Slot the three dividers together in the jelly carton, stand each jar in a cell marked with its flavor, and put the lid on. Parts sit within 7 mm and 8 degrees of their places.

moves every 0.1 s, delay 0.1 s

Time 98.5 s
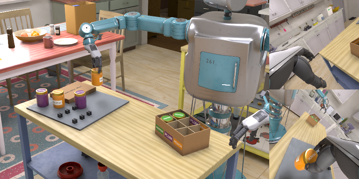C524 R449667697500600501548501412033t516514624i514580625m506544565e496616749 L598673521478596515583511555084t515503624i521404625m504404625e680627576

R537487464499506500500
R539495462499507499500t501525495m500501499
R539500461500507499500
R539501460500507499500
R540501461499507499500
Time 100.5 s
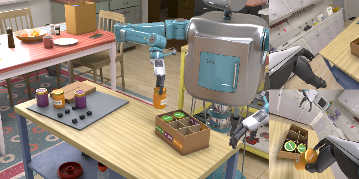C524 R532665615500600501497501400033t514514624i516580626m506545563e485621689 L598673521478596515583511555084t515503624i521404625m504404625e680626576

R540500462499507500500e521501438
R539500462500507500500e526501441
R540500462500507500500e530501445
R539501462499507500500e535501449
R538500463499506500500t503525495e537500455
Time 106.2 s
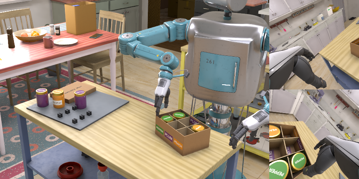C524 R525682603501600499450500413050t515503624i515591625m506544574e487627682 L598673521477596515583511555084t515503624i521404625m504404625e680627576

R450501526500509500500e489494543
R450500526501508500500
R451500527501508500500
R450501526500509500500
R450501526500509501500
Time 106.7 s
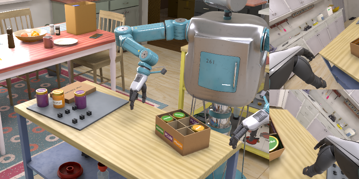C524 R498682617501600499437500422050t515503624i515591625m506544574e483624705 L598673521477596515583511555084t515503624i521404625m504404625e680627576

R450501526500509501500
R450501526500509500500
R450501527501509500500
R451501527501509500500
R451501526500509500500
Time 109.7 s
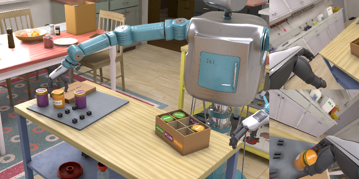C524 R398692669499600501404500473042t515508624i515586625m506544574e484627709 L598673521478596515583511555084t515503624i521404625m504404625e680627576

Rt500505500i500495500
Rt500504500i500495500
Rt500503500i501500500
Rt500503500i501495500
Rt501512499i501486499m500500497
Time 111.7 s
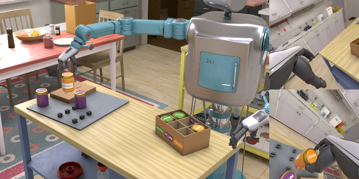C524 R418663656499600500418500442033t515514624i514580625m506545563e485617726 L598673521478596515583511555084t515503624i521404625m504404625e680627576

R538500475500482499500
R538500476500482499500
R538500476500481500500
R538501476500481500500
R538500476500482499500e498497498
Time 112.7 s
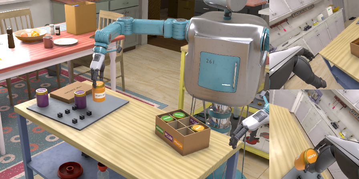C524 R459664630499600501474500403034t515514624i514580625m506545563e485617723 L598673521478596515583511555084t515503624i521404625m504404625e680627576

R538500476500482499500
R538500476500482499500
R538500476500482500500
R538500476500482500500e497499477
R538500476500482499500e498498476
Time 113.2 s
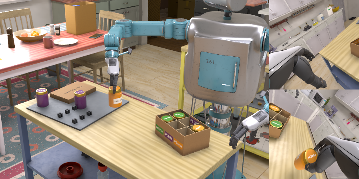C524 R480665618499600501508501400034t515514624i514580625m506545563e483618712 L598673521478596515583511555084t515503624i521404625m504404625e680627576

R537500476500482499500
R538501477500481500500
R538500477500481500500
R538499476500482500500
R538500476500482499500
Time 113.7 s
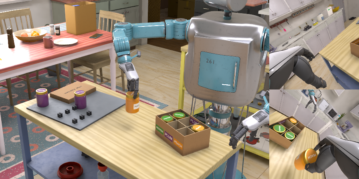C524 R501666605499600501542501409034t515514624i514580625m506545563e483619696 L598673521478596515583511555084t515503624i521404625m504404625e680626576

R538500476499482499500e506501465
R537500476499482500500
R537500476500482500500
R538500476500482500500
R538500476500482500500
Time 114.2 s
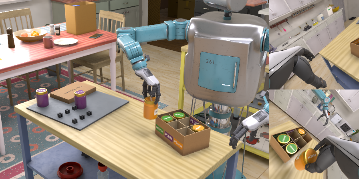C524 R521666592500600501570501429034t515514624i514580625m506545563e489621676 L598673521478596515583511555084t515503624i521404625m504404625e680627576

R538500476500482500500
R538500476500482500500e524500461
R538500477499482500500e526499462
R538499477499482500500e530500462
R537500477500482500500e535501462
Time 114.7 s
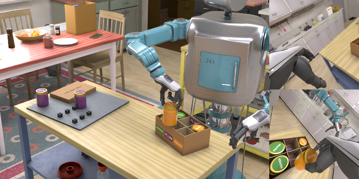C524 R542667579500600500590500457034t515514624i514580625m506545563e503622655 L598673521478596515583511555084t515503624i521404625m504404625e680627576

R534500478500484500500e537499465
R526500484500488500500
R516499490500492500500
R507499495
R503499498499499500500
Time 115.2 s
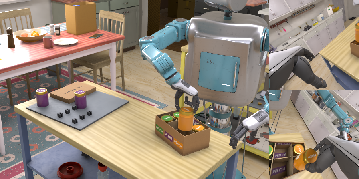C524 R554668571500600501597500475034t515514624i514580625m506545563e517622643 L598673521478596515583511555084t515503624i521404625m504404625e680626576

hold
R500499501500500500500
hold
hold
R499504499
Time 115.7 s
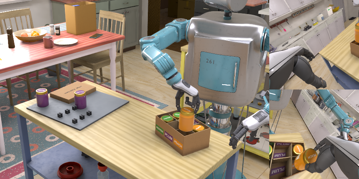C524 R554668571500600500597500476034t515514624i514580625m506545563e517622643 L598673521478596515583511555084t515503624i521404625m504404625e680626576

R498511498500500499500
R498516499
R499519500
R500527501
R501534501
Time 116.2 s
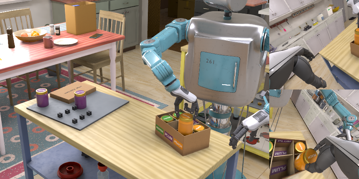C524 R553678571501600500597499476034t515514624i514580625m506545563e518628643 L598673521478596515583511555084t515503624i521404625m504404625e680626576

R500536501
R500532501e505514500
R500522500e504508500
R501511500e502504500
R500504500e501502500
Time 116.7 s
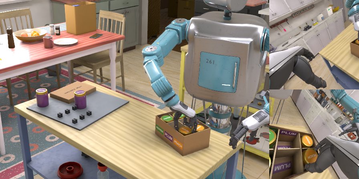C524 R554692571501600500597500476033t515514624i514580625m506545563e521635643 L598673521478596515583511555084t515503624i521404625m504404625e680627576

R500501500e501501501
R499500500
hold
hold
R500500500t500519497i502481497
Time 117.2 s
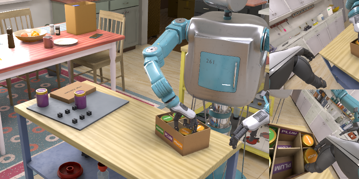C524 R554693571500600500597500475034t516514624i514580625m506545563e521635643 L598673521478596515583511555084t515503624i521404625m504404625e680627576

Rt500506500i501494500
Rt500499500i500501500
R499499500t500499500i500501500
Rt500498500i500501500
Rt500497500i500501500
Rt499497500
Rt499497500
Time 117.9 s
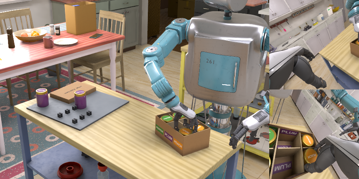C524 R554693571501600500597500476037t516512625i514583626m506545563e521635643 L598673521477596515583511555084t515503624i521404625m504404625e680627576

R500498500t499496500
R500492500
R498484501t498492499i500503500m500500501
R492475505500503500500t498488499i500508500m500499505
R485471511500505500500t498487499i501507500m500500506
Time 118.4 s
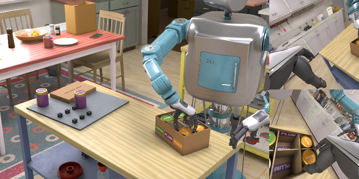C524 R552686572500600500596500474046t515505624i514587626m506544564e517632645 L598673521477596515583511555084t515503624i521404625m504404625e680627576

R473480521500509500500t500495500m500500506e462489528
R463493529500513499500t500501501m500500506e456494539
R458499532500515499500t500504501m500499505
R458501532501515500500m500499504
R458501532501515500500
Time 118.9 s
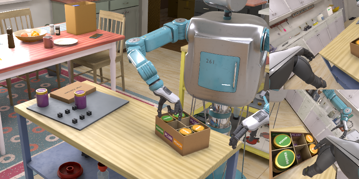C524 R533681586500600500588500452050t515502625i515591626m506543573e496629665 L598673521477596515583511555084t515503624i521404625m504404625e680627576

R457501532500515500500
R457500532500515500500e479495545
R458500532501515500500e483492544
R458500532501515500500e487494542
R457501532500515500500e490495543
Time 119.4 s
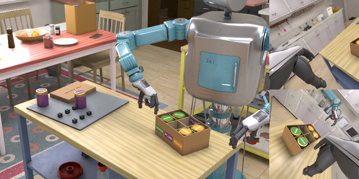C524 R510681604500600500571500429050t515502625i515591626m506543574e486627689 L598673521477596515583511555084t515503624i521404625m504404625e680626576

R457501532500515500500e493495541
R458501532501515500500e496495540
R458500531501515500500e498494537
R457501532500515500500e500494536
R457501532500516500500e501492532
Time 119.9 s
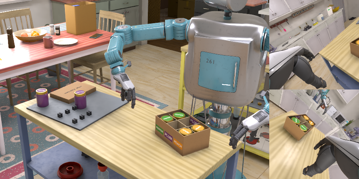C524 R487682621500600500548500412050t515502625i515591626m506543574e483624710 L598673521477596515583511555084t515503624i521404625m504404625e680627576

R458500532501516500500e503494530
R458500531500515500500e504496527
R457501532500515500500e504493524
R457500532501515501500
R458500531501515501500
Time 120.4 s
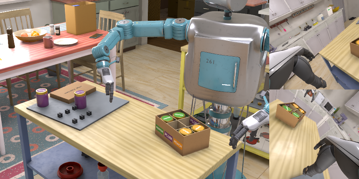C524 R463682638500600500520500402050t515502625i515591626m506543574e485621724 L598673521477596515583511555084t515503624i521404625m504404625e680627576

R458501531500515500500
R457501532500515500500
R457501532500515501500
R458500531500515501500
R460500531501515500500
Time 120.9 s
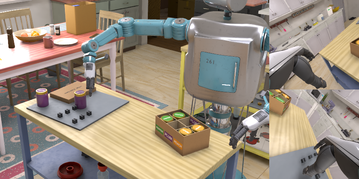C524 R440682655500600500492500400050t515502625i515591626m506543574e487620730 L598673521477596515583511555084t515503624i521404625m504404625e680627576

R463501529501514500500
R471501521500510501500
R481500513500506501500
R491500506500503500500
R497500502
